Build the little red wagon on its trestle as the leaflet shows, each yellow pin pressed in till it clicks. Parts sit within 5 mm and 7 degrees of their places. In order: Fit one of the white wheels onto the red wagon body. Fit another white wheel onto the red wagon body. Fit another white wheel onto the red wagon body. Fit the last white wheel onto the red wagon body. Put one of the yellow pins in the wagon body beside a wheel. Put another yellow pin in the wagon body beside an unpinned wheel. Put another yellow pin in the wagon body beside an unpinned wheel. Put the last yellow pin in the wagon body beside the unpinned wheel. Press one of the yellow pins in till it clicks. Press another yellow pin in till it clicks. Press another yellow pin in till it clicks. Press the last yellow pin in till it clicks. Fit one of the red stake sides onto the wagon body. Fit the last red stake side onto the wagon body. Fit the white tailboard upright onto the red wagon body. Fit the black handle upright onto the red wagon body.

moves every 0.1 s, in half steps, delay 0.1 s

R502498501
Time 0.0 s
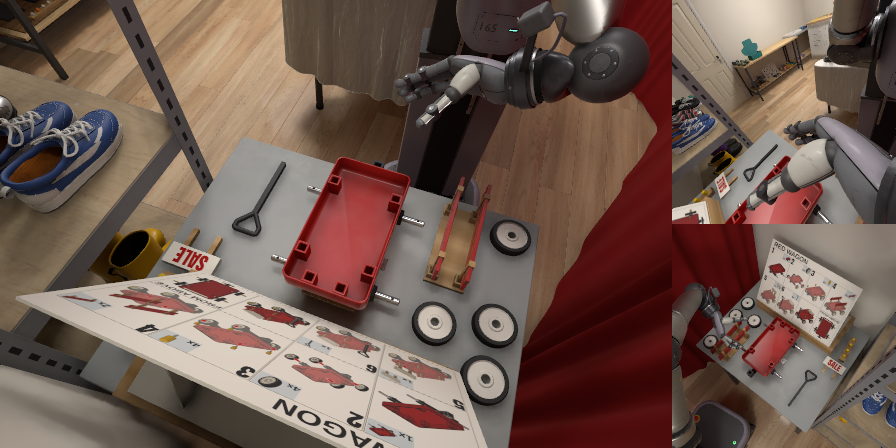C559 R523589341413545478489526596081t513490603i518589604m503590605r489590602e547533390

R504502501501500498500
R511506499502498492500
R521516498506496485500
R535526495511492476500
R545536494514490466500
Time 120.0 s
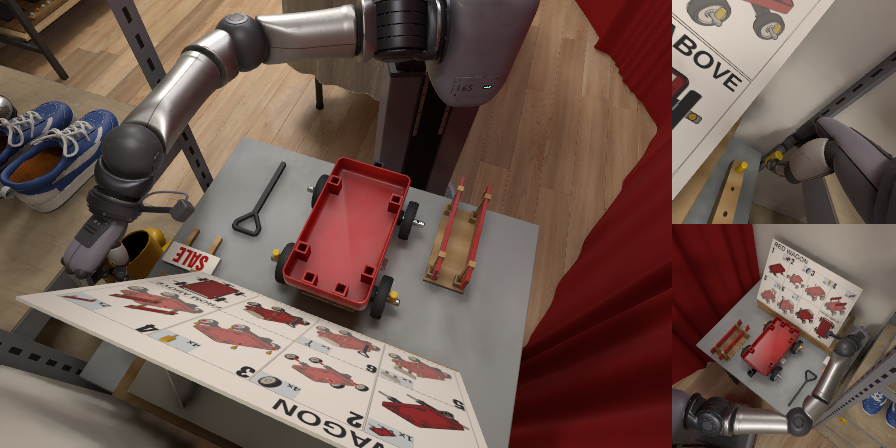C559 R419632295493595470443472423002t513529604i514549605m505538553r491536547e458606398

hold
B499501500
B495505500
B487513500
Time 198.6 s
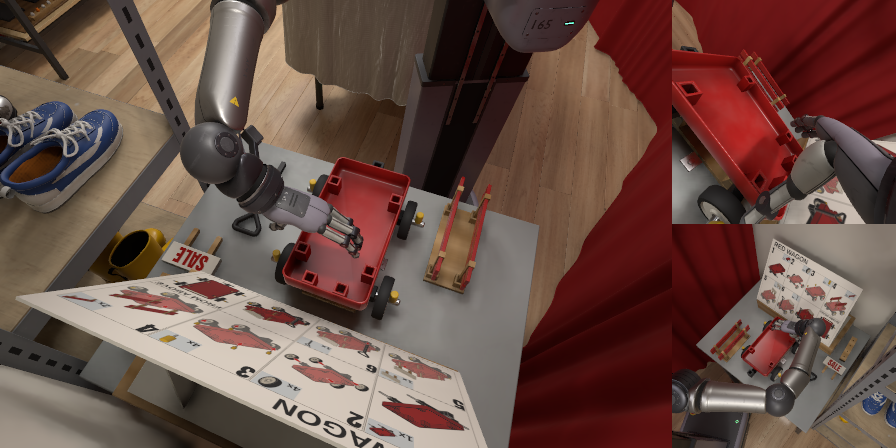C559 R491630317509600497596490475081t513474594i517603596m504603597r489604594e476575393

R542536618501514498500t500501500i500498501m500499500
R542538618501514496500t500508504i500493503m500496501e536576633
R538540610501512496500t500502501i501500500m500499500e541554621
R531536588501510498500t500507504i500497501m500498501
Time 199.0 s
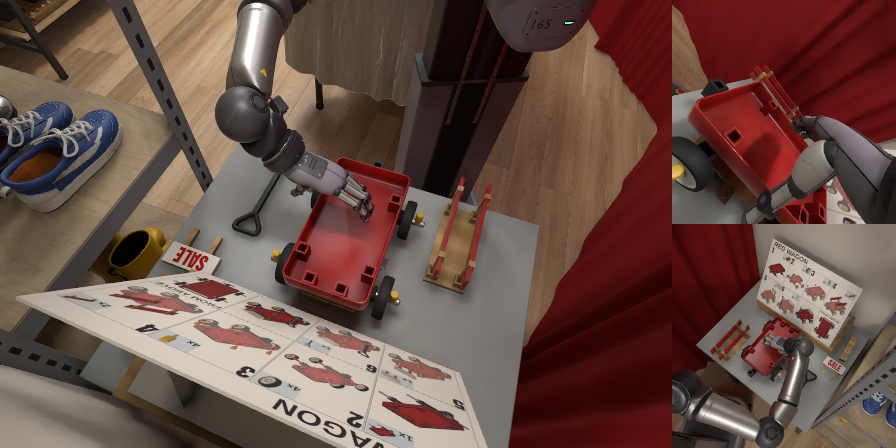C559 R498635336510599496594489468081t513477595i517599598m504601598r489602594e479591415

R523530560501506498500t500515506i500492503m500495501
R514520531t501521507i499488504m500493502
R507510512t500493496i500506497m500503499
hold
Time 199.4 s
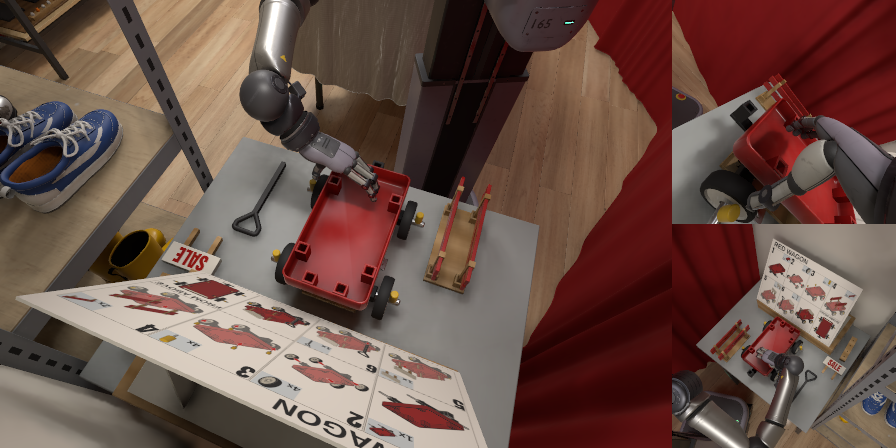C559 R502640348511599495592488464081t513492602i517590601m504595599r489602594e484596428

hold
R502500501
Ri500501500
hold
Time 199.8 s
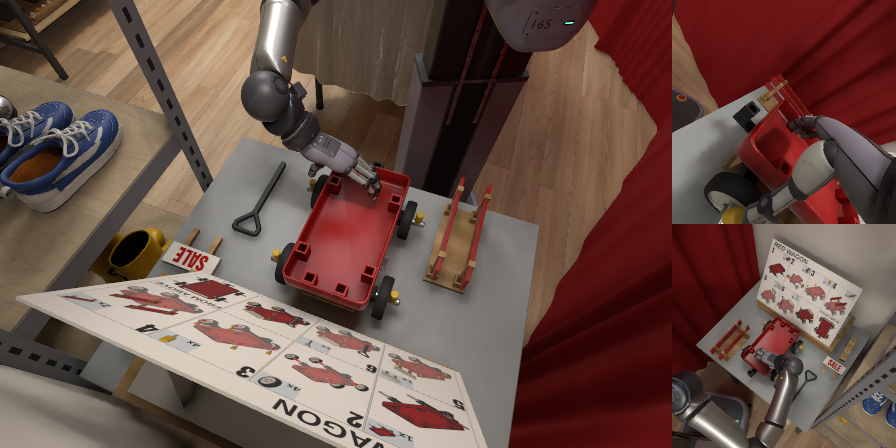C559 R502640349512599495592488464081t512479596i518601597m504601598r489602594e484596429

hold
hold
hold
R503500497
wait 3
R501506498
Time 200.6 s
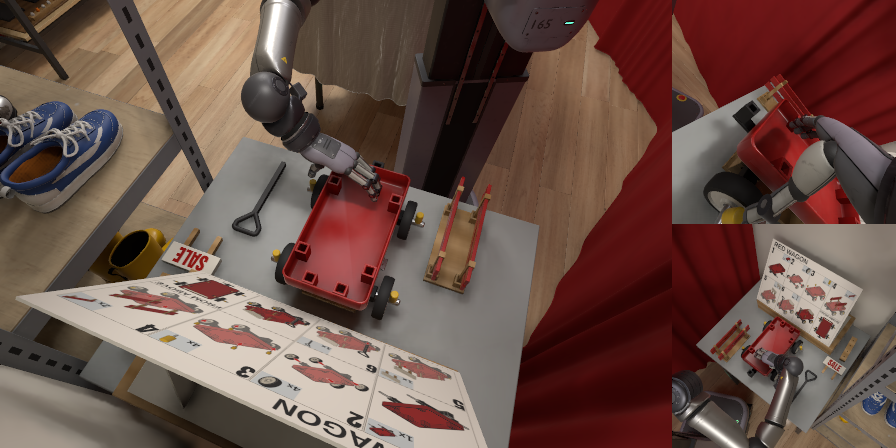C559 R502641348512599496592488464081t512479596i518601597m504601598r489602594e484596429

R501514498
R503518497
R505518497
R507518498
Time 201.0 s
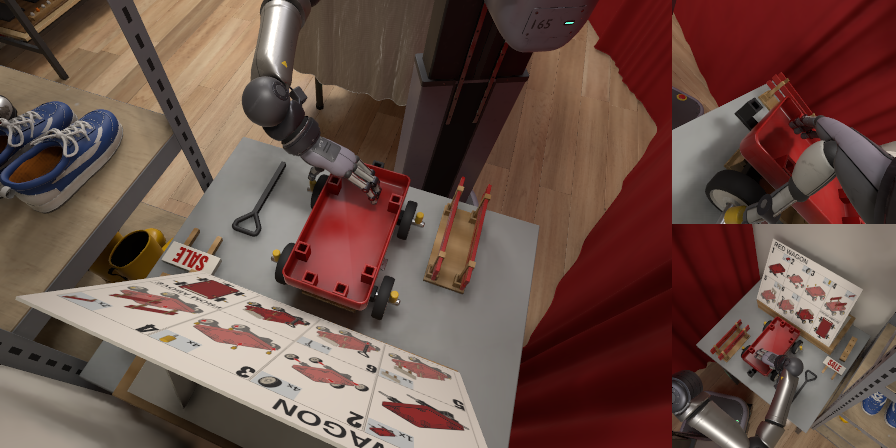C559 R502643348512599496592488464081t512479596i518601597m504601598r489602594e484596428

R505522497
R505526497
R504534499t501499500
R502536499
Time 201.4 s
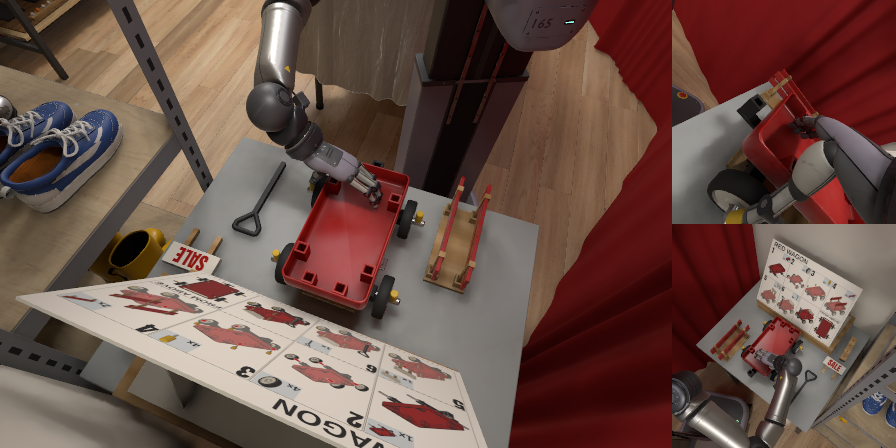C559 R503645348510599496593489464081t512477596i518601597m504601598r489602594e484596428

R502538501
R502538501
Rm499498502
Rt499502502m499497503
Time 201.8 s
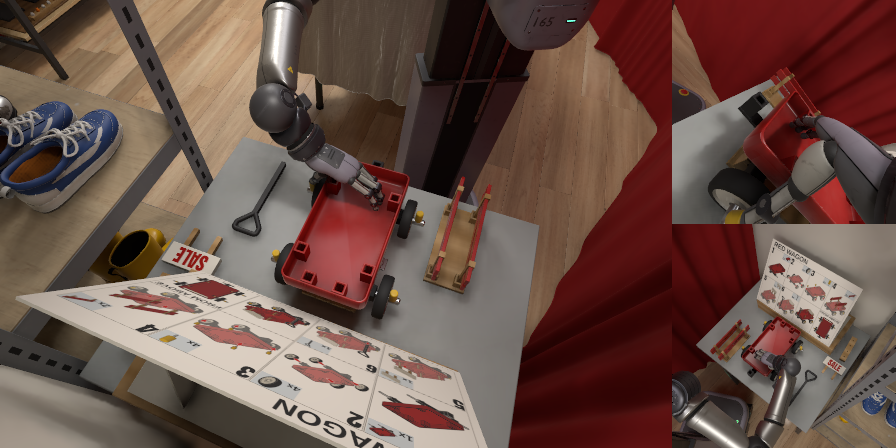C559 R503646348508600495593490464081t513475595i518601597m504604596r489602594e484596427

Rt499503502
Rm499496504
Rt499505503m499495504
Rt499506503m499494504
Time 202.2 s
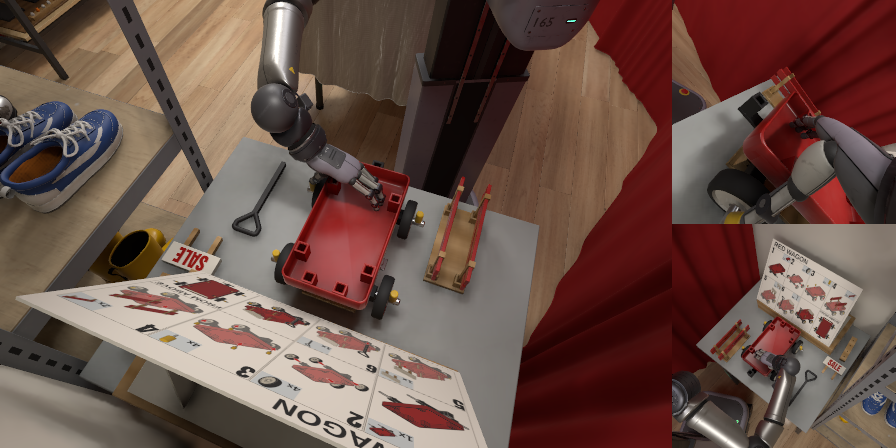C559 R503646347508600495593491464081t513474594i518601597m503605596r489602594e484596427

Rm500493504
R498526499502500494500t499498499i500510492m500504496r500509493
R501510498501500498500t501496497i500511491m500505496
R501498496500500500500t501496496m500505495
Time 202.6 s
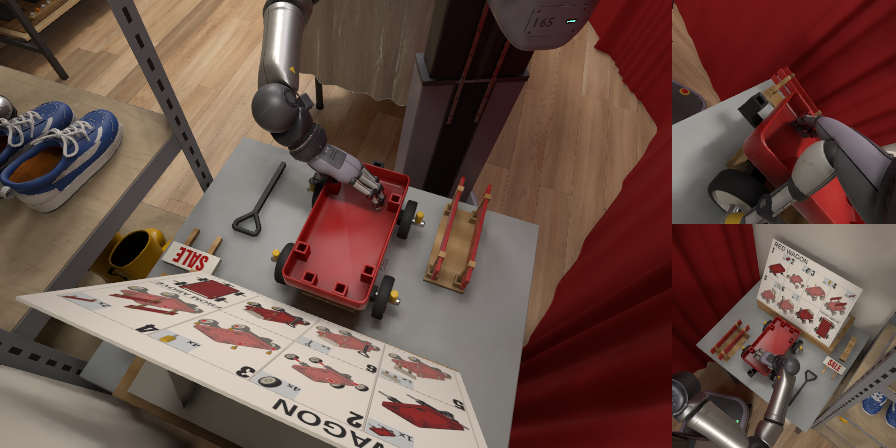C559 R503646347508600496593491464081t513473593i518607593m503607594r489607591e484596427

R501488498t500497497i500502499m500503497r500502498
R502474501t499498497i500499501m500502498
R504456499m500501499
R504440499t499504504i500493505m500495504r500495504
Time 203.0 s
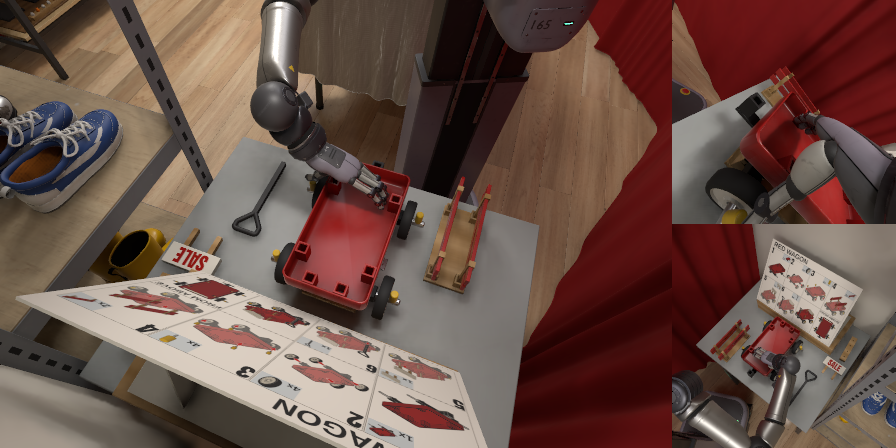C559 R503644347507600495593492464081t513469589i518611589m503611591r489611588e484596428

R502426499
R503422497500496500500t500504504i500495504m500495504r500495504
R504426495500488500500i500496504m500495504r500495504
R503440488500478500500t500502501i500496503m500496503
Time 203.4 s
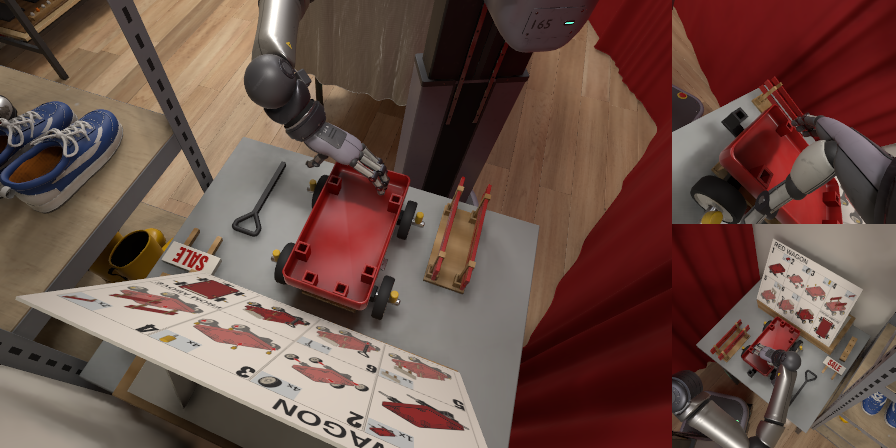C559 R503634347508600495593491464081t512473593i518605594m503606595r489606591e483594428

R503458482500468500500t500502501i500497502m500497502r500497502
R504474478502460501500t500503502
R505484476502454501500
R505488476502452501500t500504502i500496502m500498501
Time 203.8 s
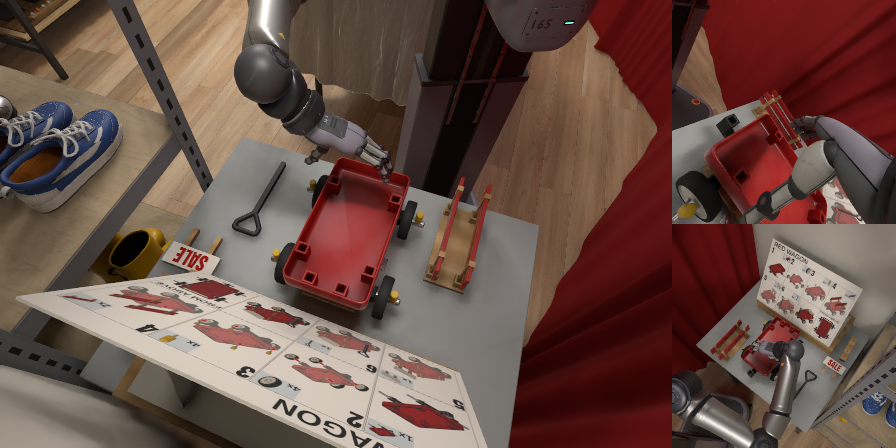C559 R503625344508600497598491483081t513476595i517601597m503602598r489602594e480591421

R505492474500452500500t500499500i501500500m500500501
R507496475502452501500t500503502i500498501m500498501
R507500475502452501500t500499500i500502499m500501500
R505502476502452501500
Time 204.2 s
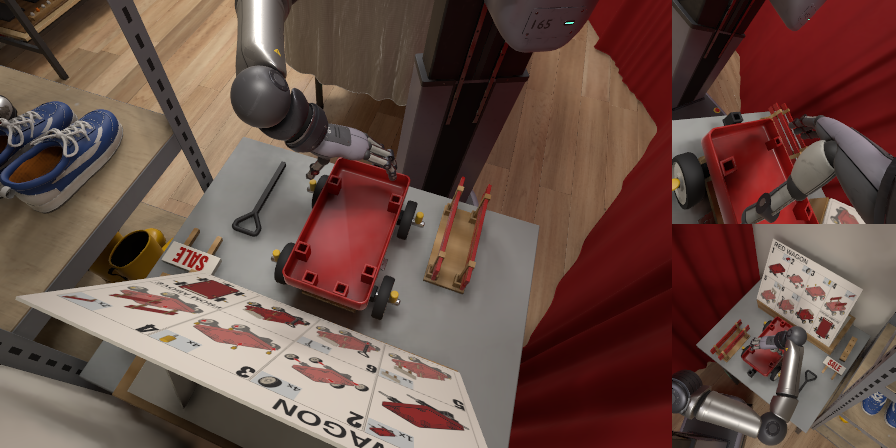C559 R504624340509600500599491511081t513478597i518599598m503601599r489602594e477585409

R505504476500452500500t500499499m500501499
R505504476500452500500
R506504477500452500500
R506504477500452500500
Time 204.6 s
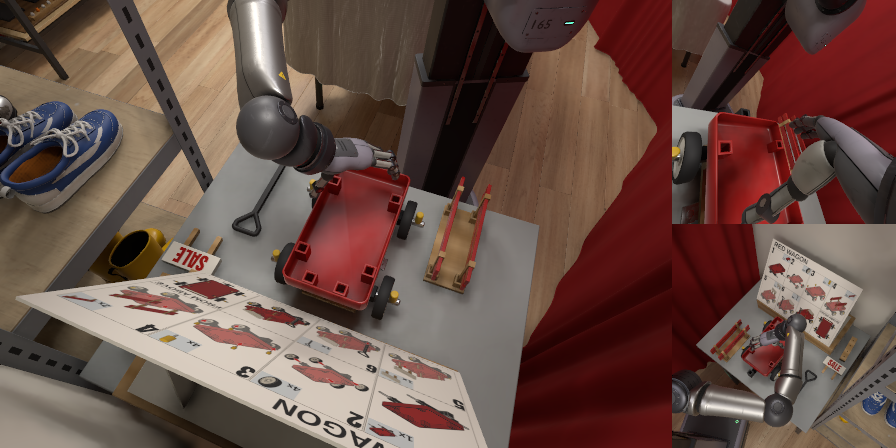C559 R505625336508600503592491538081t513477596i518601597m503602598r489602594e476577397

R506504477502452501500
R505504476502452501500
R505504476502452501500
R505504476500452500500
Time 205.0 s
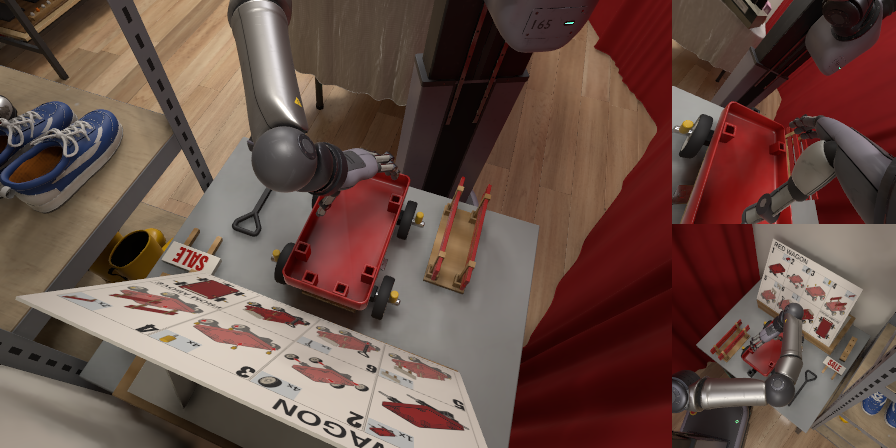C559 R505626332507600506578491562081t513477596i518601597m503602598r489602594e478570385

R506504477500452500500
R506502477500452500500
R506502477502452501500
R506504477500454500500
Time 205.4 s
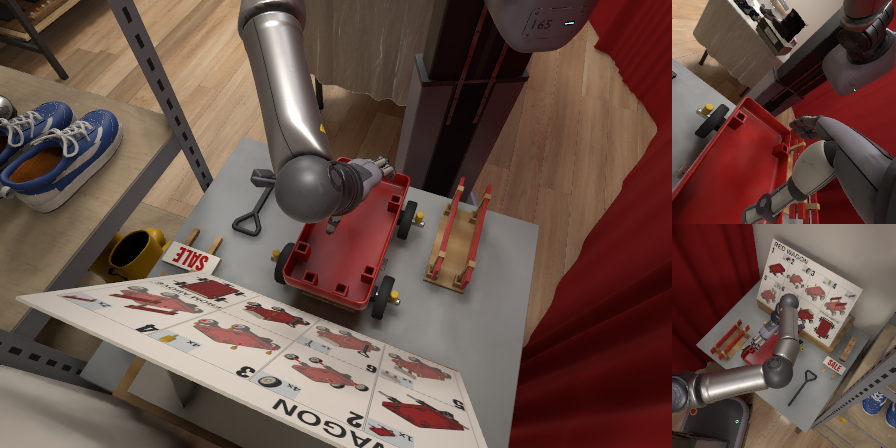C559 R506626328505600508557490582081t513477596i518601597m503602598r489602594e482565374

R506504477500452500500
R506504477500452500500
R506502477502452501500
R506504477502452501500
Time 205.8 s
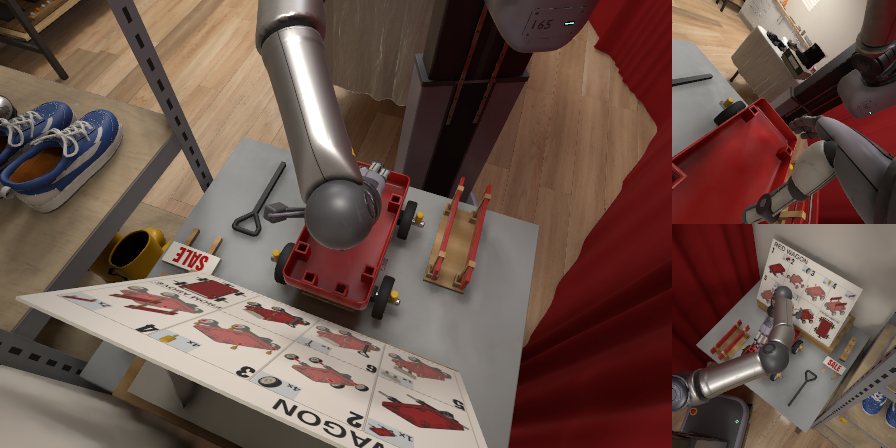C559 R506627324503599510532490594081t513477596i518601597m503602598r489602594e487562366

R506504479500452500500
R506504479500452500500e533482464
R506502479499452502500e540470461
R506502477499452502500e541468464
